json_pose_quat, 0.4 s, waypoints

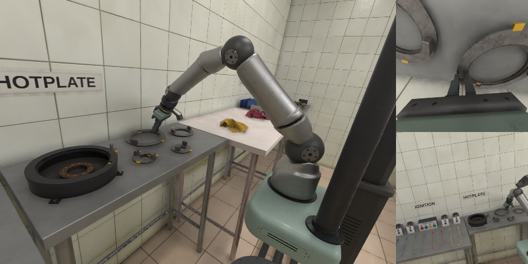R 704 56 899, 47 4 -88, -25 96 -9, 11. Base. Camera 19 676 1213, 53 -78 -33, -81 -58 10
{"arm": {"position": [0.704, 0.056, 0.899], "rotation": [0.243, -0.133, 0.961, -0.014], "gripper": 0.011}, "base": [0.000, 0.000, 0.000]}

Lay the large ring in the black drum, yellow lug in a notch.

{"arm": {"position": [0.696, 0.093, 0.965], "rotation": [0.262, -0.180, 0.920, -0.229], "gripper": 0.000}}
